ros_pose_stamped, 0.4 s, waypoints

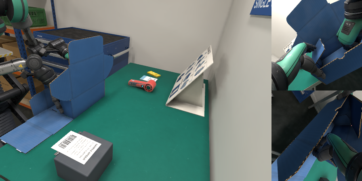R 530 3 822, 42 -35 -84, 11 94 -33, 9, tips 17 34 123, 21 48 125, 11 68 126, -12 47 122, -28 49 110. L 490 183 902, 47 -6 -88, -87 10 -47, 96, tips 14 13 123, 21 -108 123, 4 -107 125, -13 -107 122, -28 -104 102. Base. Camera 981 -408 1244, -29 83 -48, 92 37 9
right_pose: {position: {x: 0.5299, y: 0.0026, z: 0.8220}, orientation: {x: 0.018, y: 0.959, z: -0.179, w: 0.220}}
right_gripper: {position: 0.0087}
right_thumb: {thumb_x: 0.0173, thumb_y: 0.0341, thumb_z: 0.1234}
right_index: {index_x: 0.0207, index_y: 0.0476, index_z: 0.1247}
right_middle: {middle_x: 0.0112, middle_y: 0.0679, middle_z: 0.1264}
right_ring: {ring_x: -0.0123, ring_y: 0.0466, ring_z: 0.1219}
right_little: {little_x: -0.0279, little_y: 0.0486, little_z: 0.1096}
left_pose: {position: {x: 0.4897, y: 0.1833, z: 0.9017}, orientation: {x: -0.646, y: 0.723, z: -0.183, w: 0.162}}
left_gripper: {position: 0.0960}
left_thumb: {thumb_x: 0.0142, thumb_y: 0.0125, thumb_z: 0.1228}
left_index: {index_x: 0.0213, index_y: -0.1078, index_z: 0.1234}
left_middle: {middle_x: 0.0038, middle_y: -0.1069, middle_z: 0.1253}
left_ring: {ring_x: -0.0129, ring_y: -0.1069, ring_z: 0.1219}
left_little: {little_x: -0.0283, little_y: -0.1041, little_z: 0.1024}
base: {forward: 0.0000, left: 0.0000, turn_left: 0.000}

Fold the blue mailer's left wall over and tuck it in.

right_pose: {position: {x: 0.5298, y: -0.0029, z: 0.8100}, orientation: {x: 0.017, y: 0.958, z: -0.194, w: 0.211}}
right_gripper: {position: 0.0000}
right_thumb: {thumb_x: 0.0203, thumb_y: 0.0602, thumb_z: 0.1124}
right_index: {index_x: 0.0188, index_y: 0.0303, index_z: 0.1163}
right_middle: {middle_x: 0.0144, middle_y: 0.0825, middle_z: 0.1305}
right_ring: {ring_x: -0.0123, ring_y: 0.0470, ring_z: 0.1218}
right_little: {little_x: -0.0279, little_y: 0.0491, little_z: 0.1096}
left_pose: {position: {x: 0.4930, y: 0.1643, z: 0.8770}, orientation: {x: -0.647, y: 0.753, z: -0.086, w: 0.085}}
left_thumb: {thumb_x: 0.0161, thumb_y: 0.0082, thumb_z: 0.1245}
left_index: {index_x: 0.0220, index_y: -0.1062, index_z: 0.1243}
left_middle: {middle_x: 0.0038, middle_y: -0.1068, middle_z: 0.1249}
left_little: {little_x: -0.0283, little_y: -0.1043, little_z: 0.1023}
base: {forward: -0.0002, left: -0.0001, turn_left: -0.001}
